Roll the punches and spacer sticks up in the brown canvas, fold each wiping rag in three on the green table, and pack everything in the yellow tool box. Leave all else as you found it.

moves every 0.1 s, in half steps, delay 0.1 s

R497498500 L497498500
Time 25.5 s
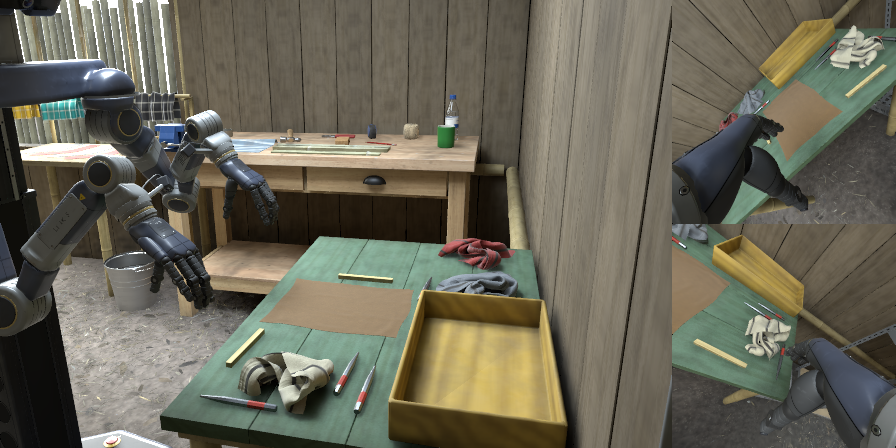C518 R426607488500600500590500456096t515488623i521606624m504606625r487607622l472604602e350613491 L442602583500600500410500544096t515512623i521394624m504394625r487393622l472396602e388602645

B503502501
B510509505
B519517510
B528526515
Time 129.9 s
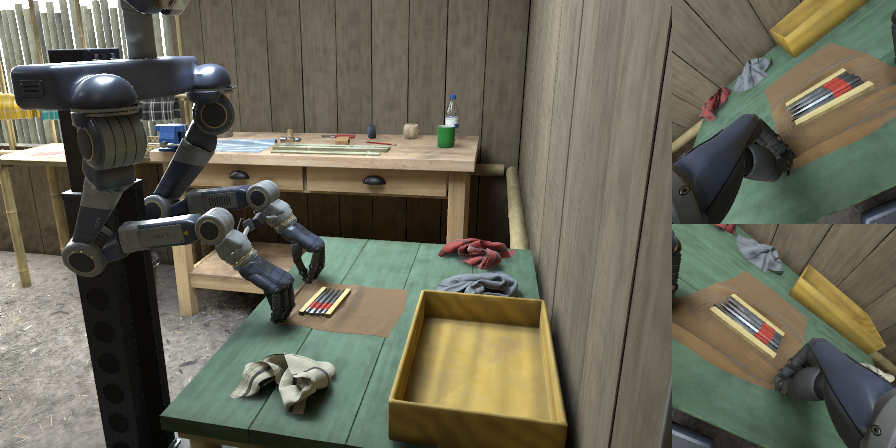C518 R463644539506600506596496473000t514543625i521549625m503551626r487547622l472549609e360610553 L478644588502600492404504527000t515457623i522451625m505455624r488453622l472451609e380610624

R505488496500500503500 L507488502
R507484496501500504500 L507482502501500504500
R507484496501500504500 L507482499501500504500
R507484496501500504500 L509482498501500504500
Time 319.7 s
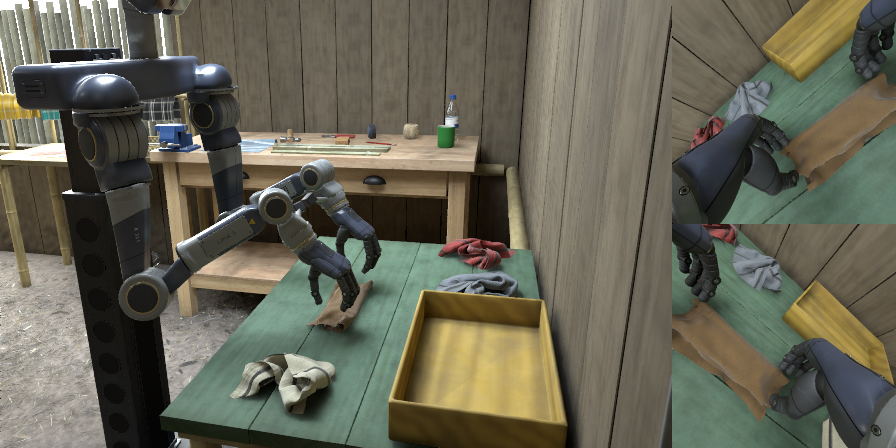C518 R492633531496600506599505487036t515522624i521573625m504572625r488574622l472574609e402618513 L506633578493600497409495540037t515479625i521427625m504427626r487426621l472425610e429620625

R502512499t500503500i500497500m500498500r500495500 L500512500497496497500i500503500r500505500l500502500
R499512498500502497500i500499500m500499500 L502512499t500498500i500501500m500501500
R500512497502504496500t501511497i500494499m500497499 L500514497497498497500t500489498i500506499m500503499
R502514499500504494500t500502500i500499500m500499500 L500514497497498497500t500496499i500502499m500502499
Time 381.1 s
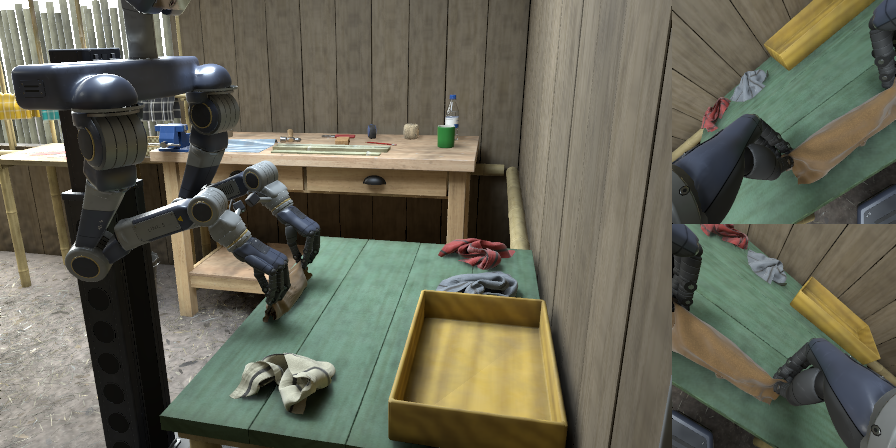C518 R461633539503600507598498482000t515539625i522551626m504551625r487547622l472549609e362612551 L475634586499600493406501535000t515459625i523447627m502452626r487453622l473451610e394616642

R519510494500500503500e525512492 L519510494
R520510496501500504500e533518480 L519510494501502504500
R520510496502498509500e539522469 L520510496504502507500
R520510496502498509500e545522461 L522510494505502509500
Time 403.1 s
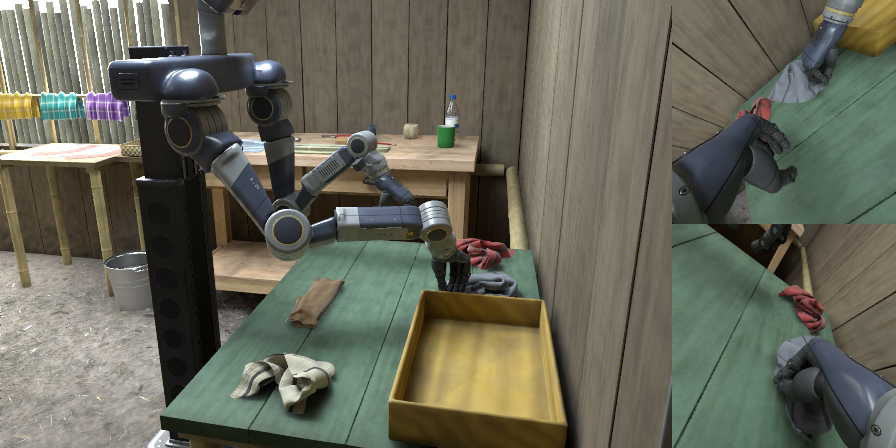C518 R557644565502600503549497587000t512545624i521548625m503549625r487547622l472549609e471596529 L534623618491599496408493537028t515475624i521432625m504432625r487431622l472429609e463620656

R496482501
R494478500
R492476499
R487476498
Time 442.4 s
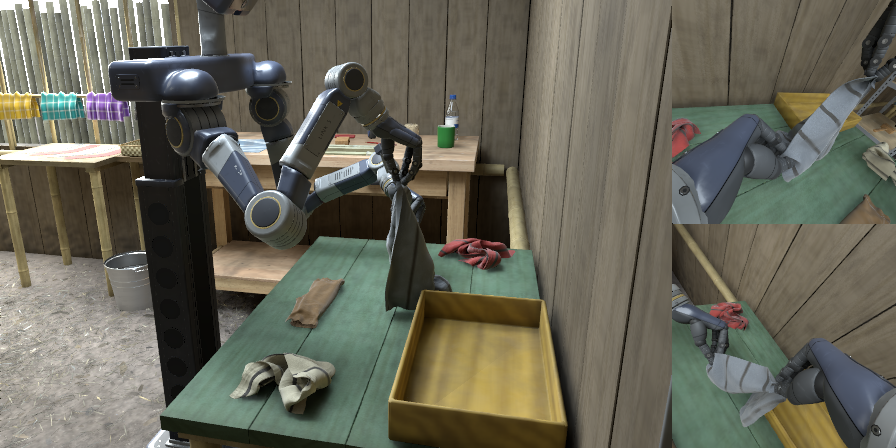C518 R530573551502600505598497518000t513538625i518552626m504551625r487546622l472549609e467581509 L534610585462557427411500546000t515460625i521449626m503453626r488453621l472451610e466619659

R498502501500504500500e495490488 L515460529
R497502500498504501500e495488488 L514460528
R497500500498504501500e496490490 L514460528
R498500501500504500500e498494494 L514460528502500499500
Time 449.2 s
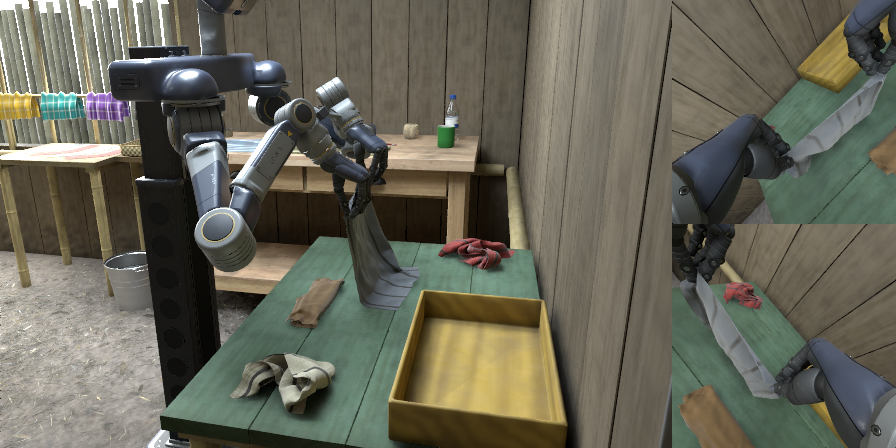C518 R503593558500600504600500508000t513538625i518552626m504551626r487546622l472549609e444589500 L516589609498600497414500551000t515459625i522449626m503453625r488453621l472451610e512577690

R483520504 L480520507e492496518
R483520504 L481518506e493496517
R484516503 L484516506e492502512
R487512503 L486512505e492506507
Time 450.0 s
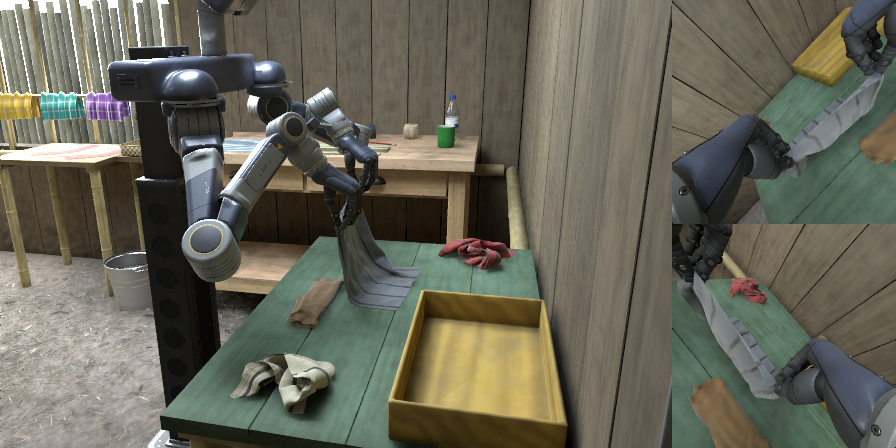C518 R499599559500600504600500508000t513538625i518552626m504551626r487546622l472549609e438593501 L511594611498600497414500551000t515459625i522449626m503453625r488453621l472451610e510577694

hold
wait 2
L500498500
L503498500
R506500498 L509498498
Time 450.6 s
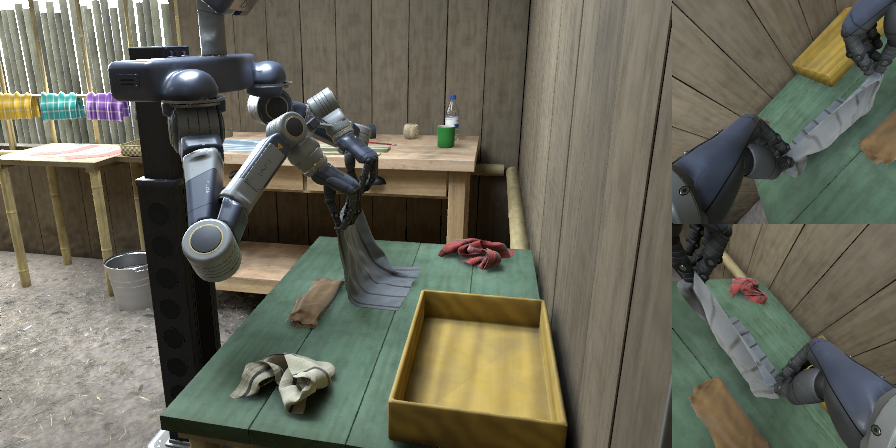C518 R499599559500600504600500508000t513538625i518552626m504551626r487546622l472549609e438593501 L511594611498600497414500551000t515459625i522449626m503453625r488453621l472451610e510577694

R510500496 L516498497
R517502496 L521498497
R520504496 L526500496
R520506496 L527500495
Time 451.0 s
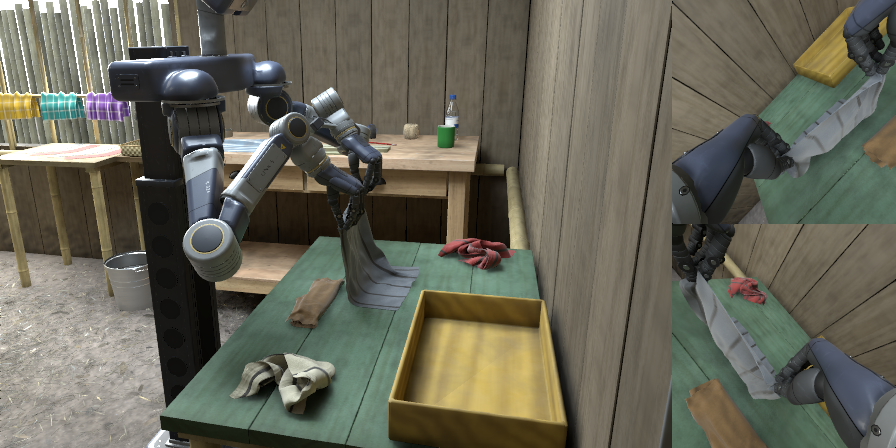C518 R502599558500600504600500508000t513538625i518552626m504551626r487546622l472549609e439593502 L515594610498600497414499551000t515459625i522449626m503453625r488453621l472451610e510577694

R519510494 L527502495
R519514494 L526506496
R519514494 L523510496
R517514496 L523512496
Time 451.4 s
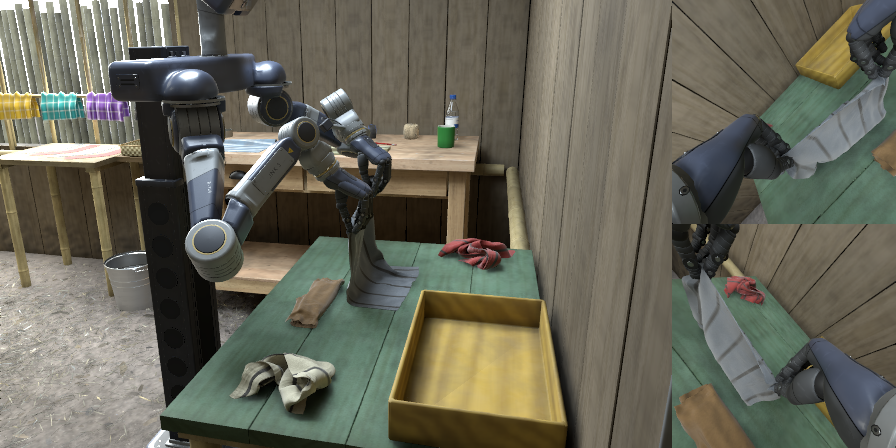C518 R506601557500600504600500508000t513538625i518552626m504551626r487546622l472549609e439594502 L520595609498600497414499551000t515459625i522449626m503453625r488453621l472451610e510577694

R516516494 L523512496
R516516494 L523514496e497500505
R516516494 L523516496
R516516494 L523516496
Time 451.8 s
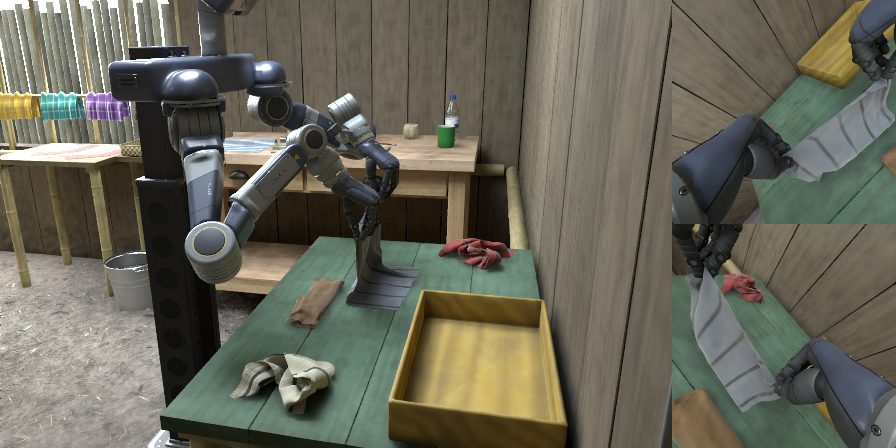C518 R510605557500600504600500508000t513538625i518552626m504551626r487546622l472549609e439595503 L525598608498600497414499551000t515459625i522449626m503453625r488453621l472451610e509578695

R518518493 L520516496
R516516494 L519518497
R516516494 L520518499
R516516494 L521518497
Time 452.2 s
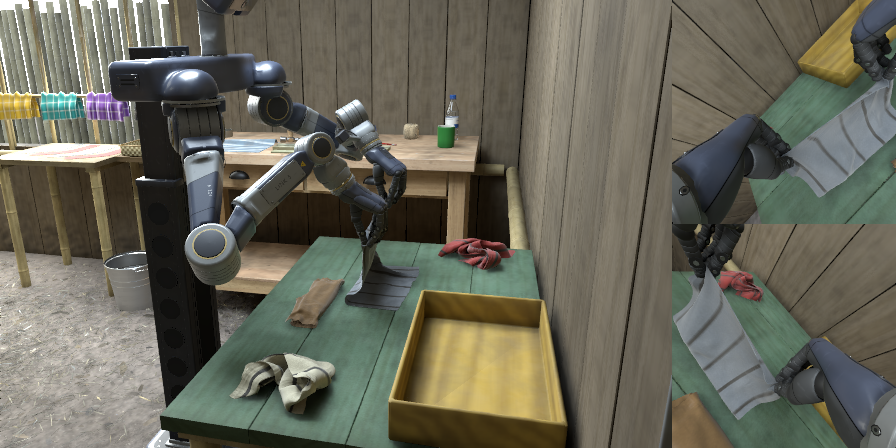C518 R513609555500600504600500508000t513538625i518552626m504551626r487546622l472549609e438596504 L529602606498600497414499551000t515459625i522449626m503453625r488453621l472451610e508580695

R516518494 L520518496
R516518494e502498499 L520518496
R516516494 L519518497
R516516494 L519518497
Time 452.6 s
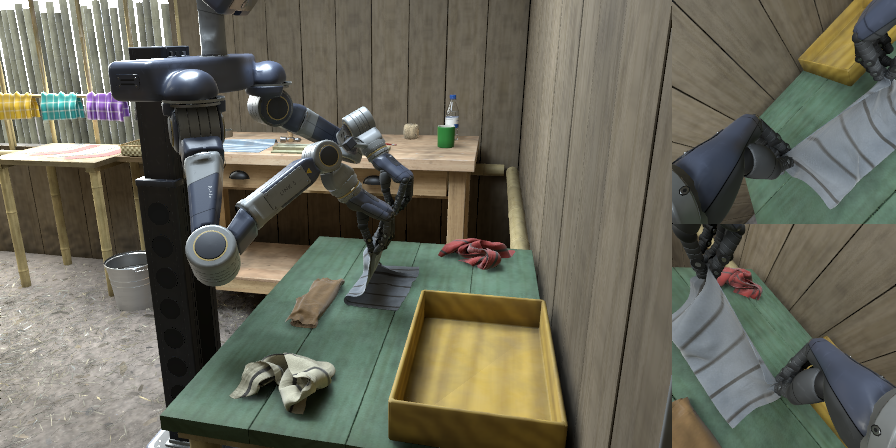C518 R517612555500600504600500508000t513538625i518552626m504551626r487546622l472549609e438597504 L533607605498600497414499551000t515459625i522449626m503453625r488453621l472451610e507581695

R516518494 L521518497
R516516494 L520518496
R516516494 L520520496
R516518494 L520520496
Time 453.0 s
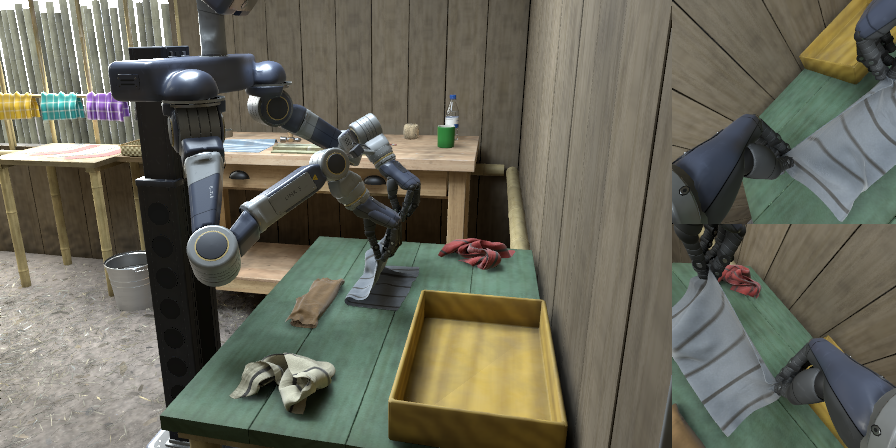C518 R521616554500600504600500508000t513538625i518552626m504551626r487546622l472549609e438597505 L538611604498600497414499551000t515459625i522449626m503453625r488453621l472451610e507583694

R517518496 L519518497e500500497
R517516496 L519518497e502498499
R516516494 L521518497
R516516494 L520518496
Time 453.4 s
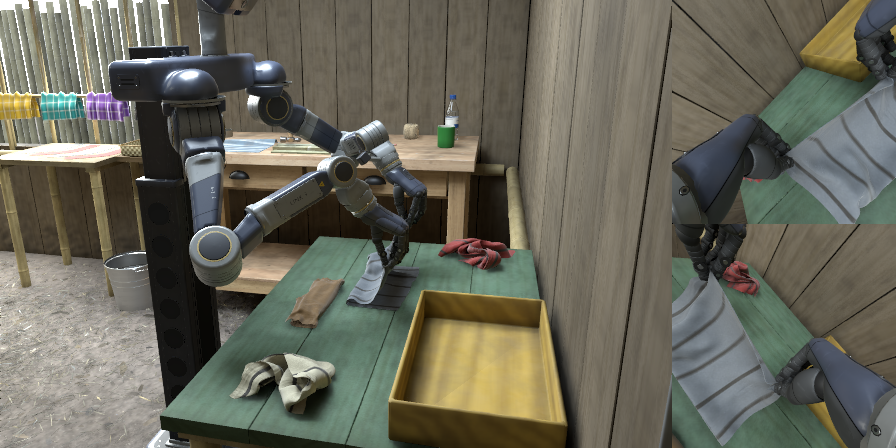C518 R525620552500600504600500508000t513538625i518552626m504551626r487546622l472549609e439598506 L542616603498600497414499551000t515459625i522449626m503453625r488453621l472451610e506584693

R516516494 L519518497
R513512494 L516516497
R510510496 L514512498
L510508499
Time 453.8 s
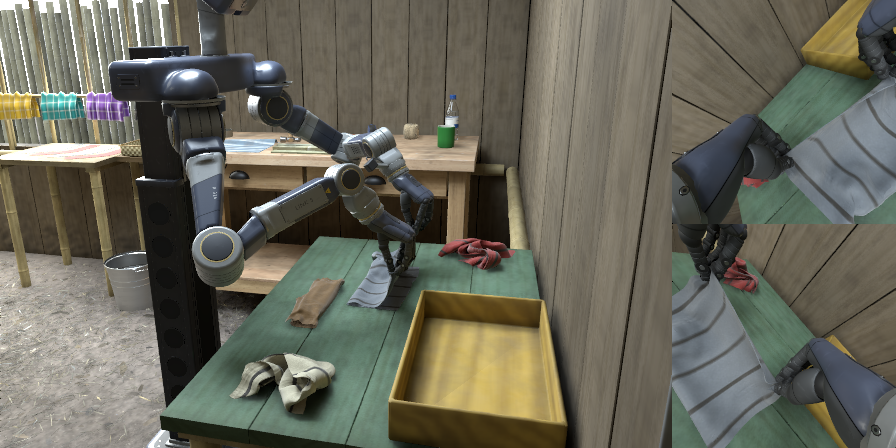C518 R528624552500600504600500508000t513538625i518552626m504551626r487546622l472549609e440598507 L546619602498600497414499551000t515459625i522449626m503453625r488453621l472451610e506585692

R502502499
hold
hold
hold
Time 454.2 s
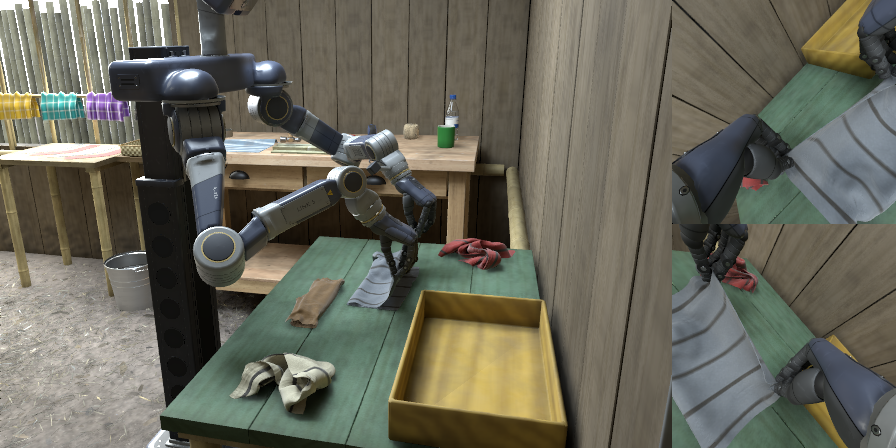C518 R529624551500600504600500508000t513538625i518552626m504551626r487546622l472549609e440598507 L547620602498600497414500551000t515459625i522449626m503453625r488453621l472451610e506585692

R499498498
R499496498 L501496502
R500492500 L501490502
R502488499 L503486500
R502484499 L503482500
R503482500 L503480500
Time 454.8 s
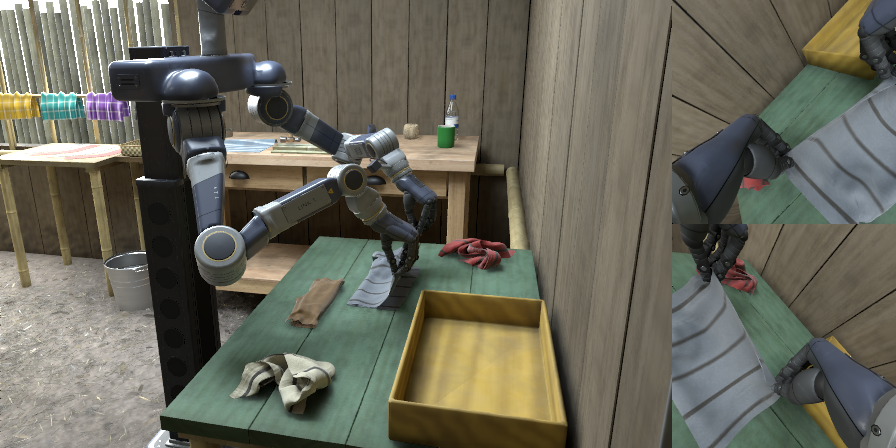C518 R530623551500600504600500508000t513538625i518552626m504551626r487546622l472549609e441597506 L548618601498600497414500551000t515459625i522449626m503453625r488453621l472451610e507584691

R503484500 L503480500
R502486499 L503484500
R500490500 L503488500
hold
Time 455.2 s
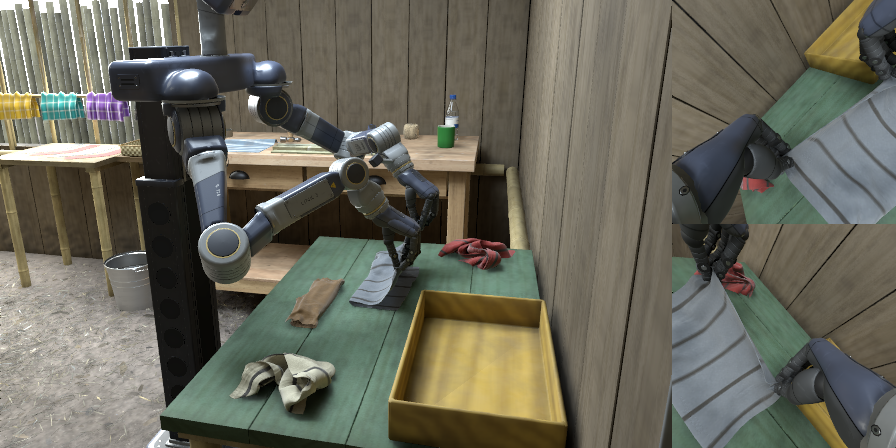C518 R530620551500600504600500508000t513538625i518552626m504551626r487546622l472549609e443596506 L549615601498600497414500551000t515459625i522449626m503453625r488453621l472451610e509582691

hold
hold
hold
hold
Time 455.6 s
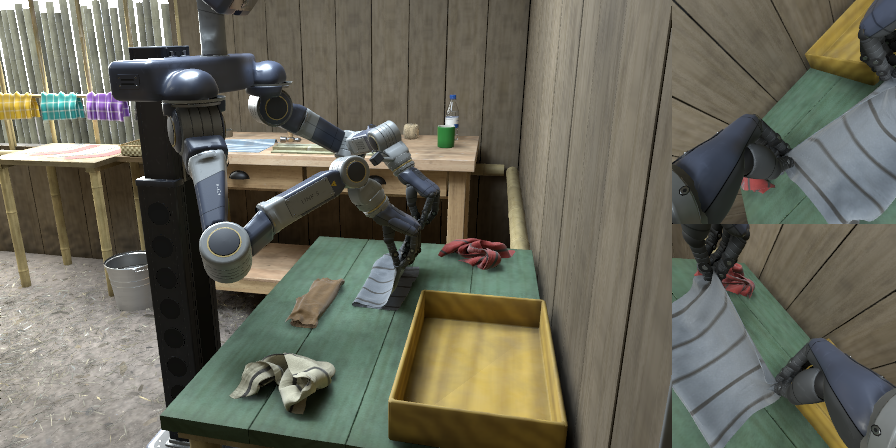C518 R530619551500600504600500508000t513538625i518552626m504551626r487546622l472549609e443596506 L549615601498600497414500551000t515459625i522449626m503453625r488453621l472451610e509582691

hold
hold
hold
hold
hold
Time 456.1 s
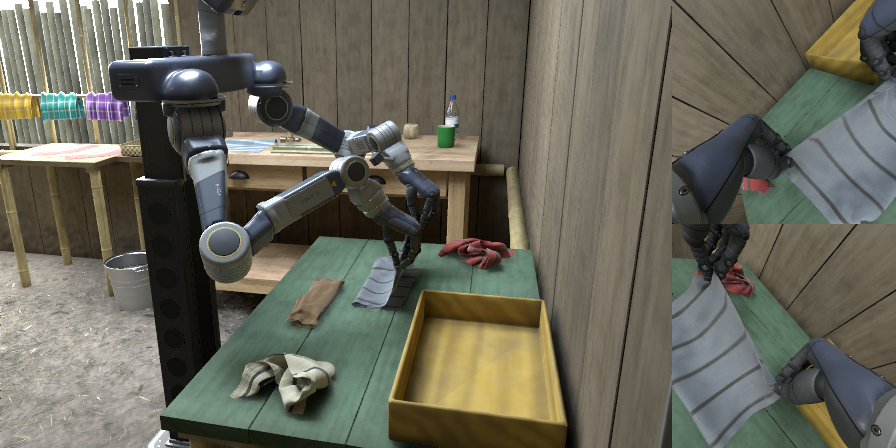C518 R530619551500600504600500508000t513538625i518552626m504551626r487546622l472549609e443596506 L549615601498600497414500551000t515459625i522449626m503453625r488453621l472451610e509582691

hold
R497500500 L498500501
R497504500 L496506501
R496510501 L494514502
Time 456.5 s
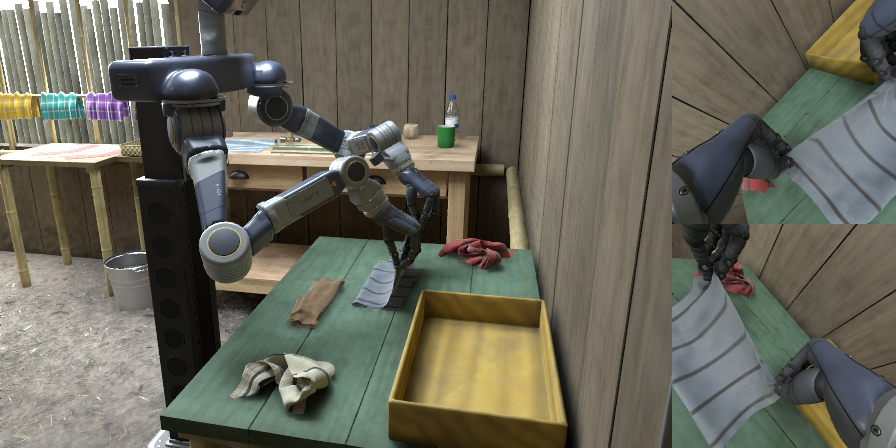C518 R530619551500600504600500508000t513538625i518552626m504551626r487546622l472549609e443596506 L549615601498600497414500551000t515459625i522449626m503453625r488453621l472451610e509582691

R494514502e494502500 L493518504
R491516502 L493520504
R490514504 L490520504e491506505
R487516503 L487520503e492506507
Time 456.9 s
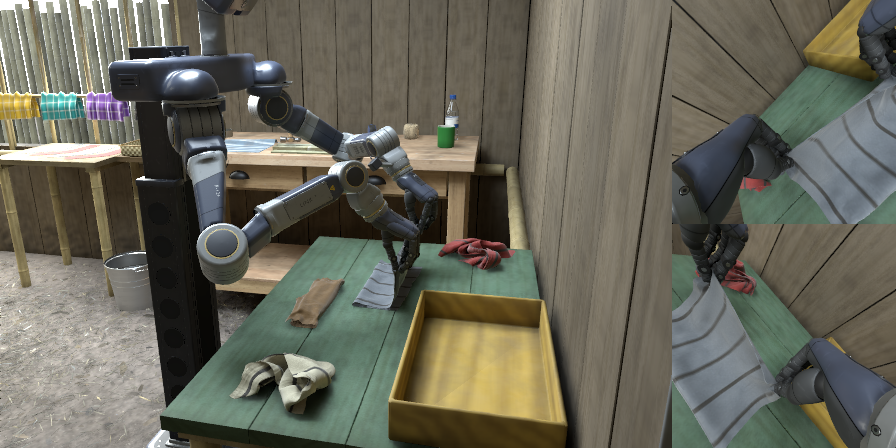C518 R530622551500600504600500507000t513538625i518552626m504551626r487546622l472549609e442597506 L548619602498600497414500551000t515459625i522449626m503453625r488453621l472451610e507585691

R487516503 L486518505
R486514505 L483518504
R486512505 L483516504
R486514505 L483516504
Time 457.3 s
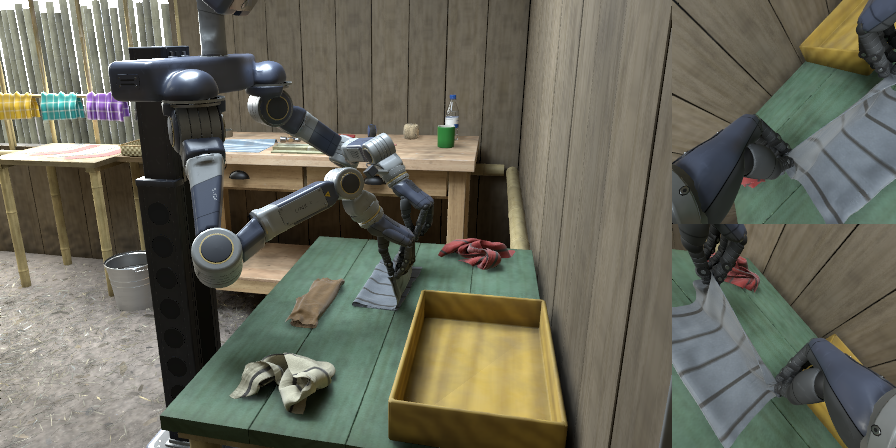C518 R527626552500600504600500508000t513538625i518552626m504551626r487546622l472549609e438599507 L545623602498600497414500551000t515459625i522449626m503453625r488453621l472451610e505587693

R486514505 L483516504
R486514505 L483516504
R486514505 L483516504
R483514504500498500500 L481516506
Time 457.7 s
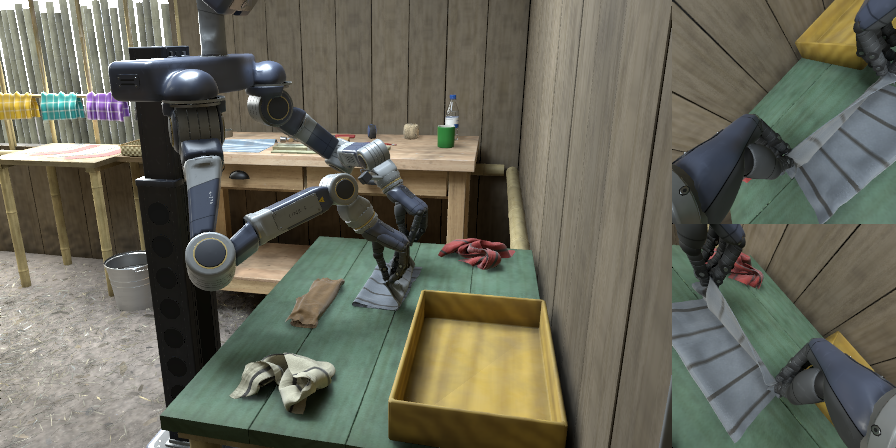C518 R524629553500600504600500508000t513538625i518552626m504551626r487546622l472549609e435602509 L542627603498600497414500551000t515459625i522449626m503453625r488453621l472451610e502589694

R483514504500494500500 L481516506
R486512505499490498500 L481516506
R486512505500484497500 L482516507499500498500
R483514504502480499500 L482516507498500494500
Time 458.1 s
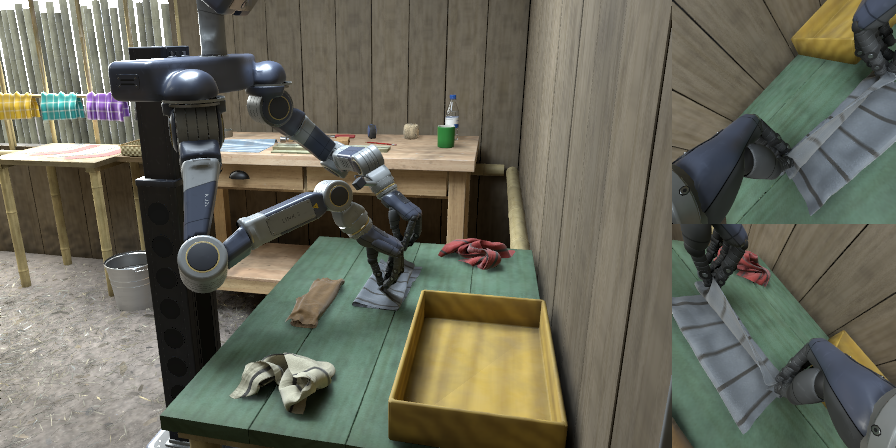C518 R521632554500600503599500512000t513538625i518552626m504551626r487546622l472549609e431603510 L538631604498600497414500551000t515459625i522449626m503453625r488453621l472451610e498592695

R483514504502476499500 L481516506496500493500
R484512503500474497500e483484480 L478514506496500493500e476510513
R484512503500474497500e484482479 L480514507498500494500
R483512504500474497500e486484483 L481514506495500494500
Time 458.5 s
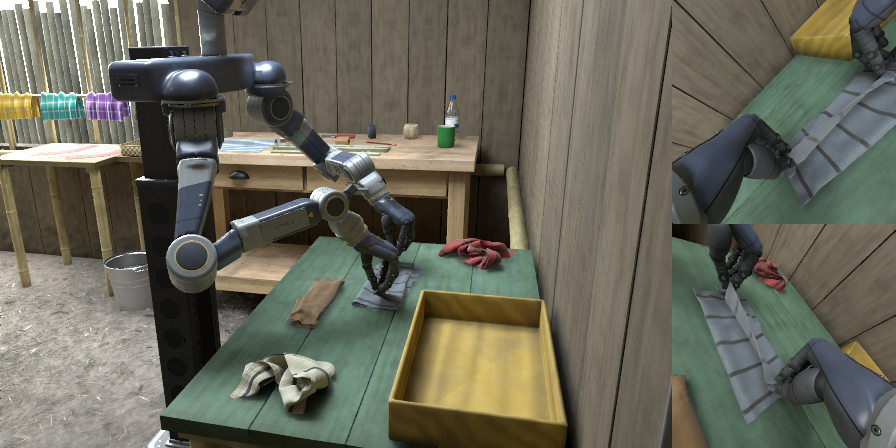C518 R518636555501600504595497531000t513538625i518552626m504551626r487546622l472549609e425600506 L534635606503600494414506551000t515459625i522449626m503453625r488453621l472451610e491595699

R483512504500474497500e487486485 L481516506495498494500
R484512503502476499500e490486485 L478514506496498493500
R487510503502480499500e494486487 L481512506498500494500
R490506504502484499500 L486510505498500494500
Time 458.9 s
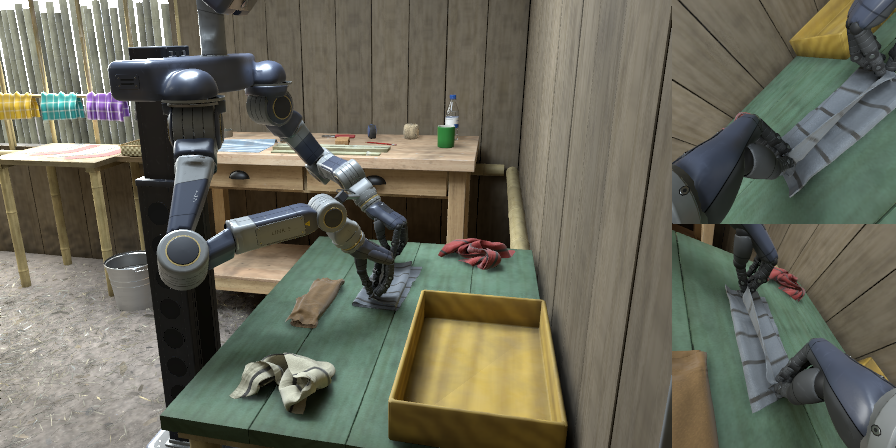C518 R515638556502600505588496548000t513538625i518552626m504551626r487546622l472549609e423597503 L530638606508599491414512550000t515459625i522449626m503453625r488453621l472451610e484598701

R493504501 L490506504
R497502500500496500500
hold
L498500501
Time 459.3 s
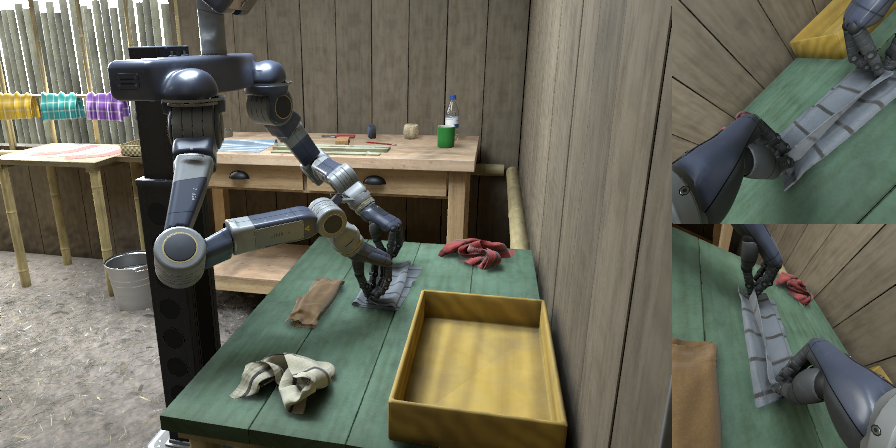C518 R514639556502600506585495553000t513539625i518552626m504551626r487546622l472549609e423597503 L529639607510599490414514550000t515459625i522449626m503453625r488453621l472451610e483599702

hold
hold
R497502500 L497502503497500497500
R497506500 L496504501496500493500
R498506501 L496504501495500491500
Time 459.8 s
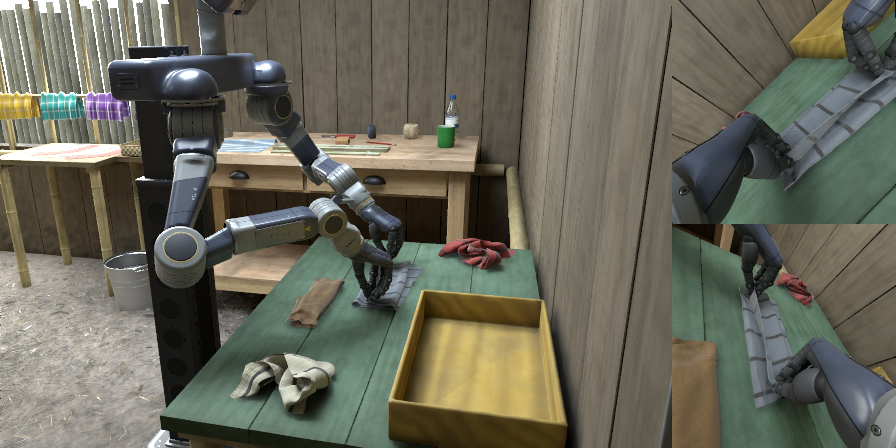C518 R514640556502600506584495553000t513539625i518552626m504551626r487546622l472549609e423597503 L529640607511599490414515550000t515459625i522449626m503453625r488453621l472451610e482599703

R498506501 L494504502493500492500
L496502501496500495500
R497502500 L497500500
hold
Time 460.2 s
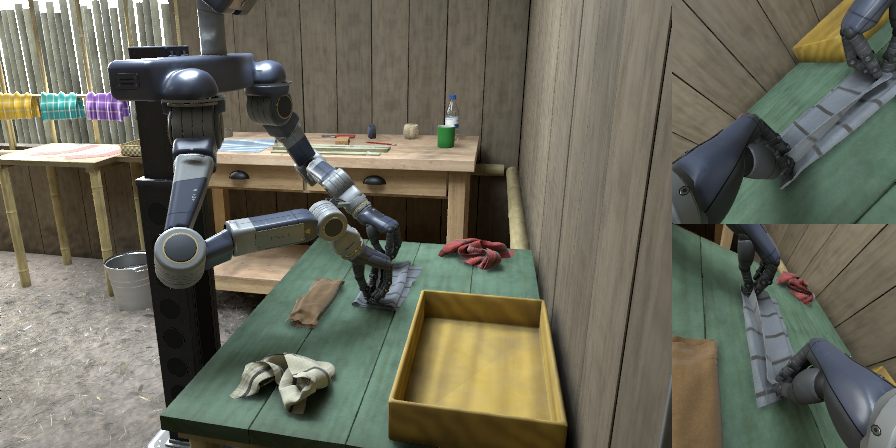C518 R514641557502600506584495553000t513539625i518552626m504551626r487546622l472549609e423597503 L528640607516598486415521549000t515459625i522449626m503453625r488453621l472451610e478600704

L498500501
hold
Rt504524490i502485494m500495497r500502500l500501501 Lt503476489i498515493m501505497r499498501l500498500
Rt503510496i502496498m500504499r499511501l498508501 Lt501491495i499503498m501495499r499491501l499493501
Rt501494499i501510500m500511500r500514500l499518501 Lt500508499i499489500m501484500r499484501l499483500
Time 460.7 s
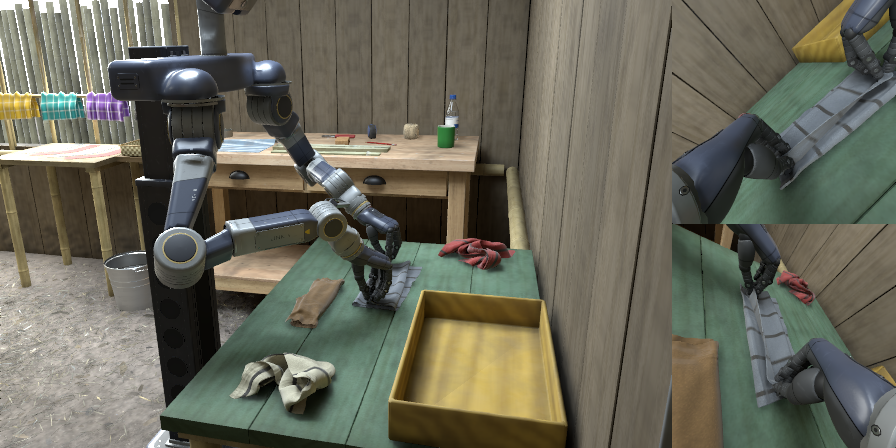C518 R514641556502600506584495553000t514540625i522552626m504551625r487547622l472550610e423597503 L528641607516598486415521549000t515459625i522449626m503453625r488452622l472450610e478600704

Rt501486500i499515501m500516501r500515500l501518500 Lt500515500i499485501m500482501r500483500l500481500
Rt501483500i499517500m500513500r501508499 Lt500518501i499483500m501483501l501487499
Rt500490500i500509499m500507500r500508499l501505499 Lt500510500i500491499m500492500r501493499l501494499
Rt500497500i500502499 Lt500503500i500498499
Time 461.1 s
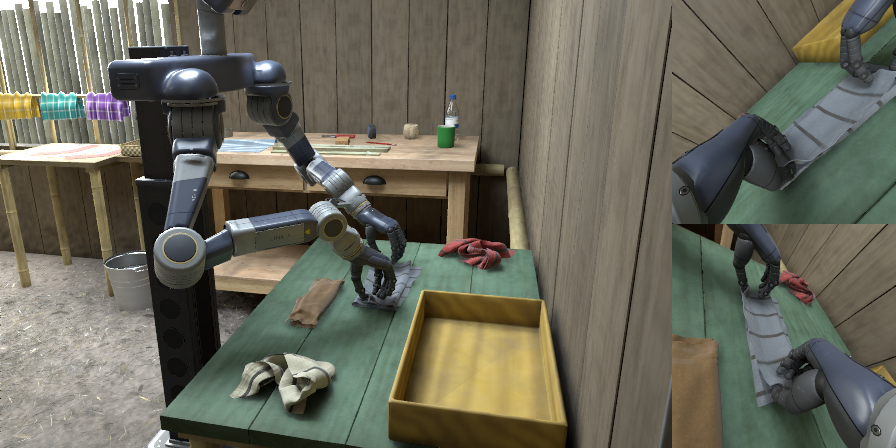C518 R514641556502600506584495553027t515526624i521568626m504567625r487564621l472569610e423597503 L528641607516598486415521549027t515474624i521431626m504432625r487434622l472431609e478600704

Rr500504500 Lm500501500
R497498500i500499500
R496498498 L494500502
R493498498 L493500504
